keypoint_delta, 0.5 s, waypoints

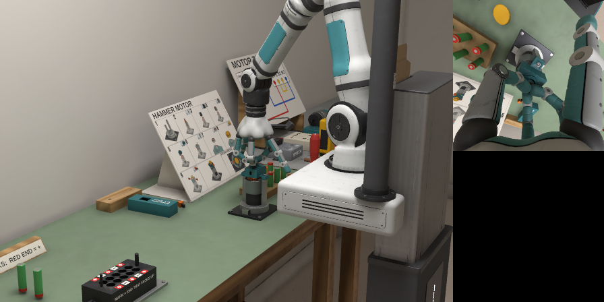R 84 602 1957, 0 100 1, -78 0 -62, 0, tips 0 -7 124, 103 -33 138, 7 6 125, -6 5 125, -103 -33 138. Base. Camera 1594, 0 27 96, 100 0 0

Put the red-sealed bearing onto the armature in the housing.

R501502501509500503493500490t500493508i501500498m501505506r498505507l498500499 B500500500
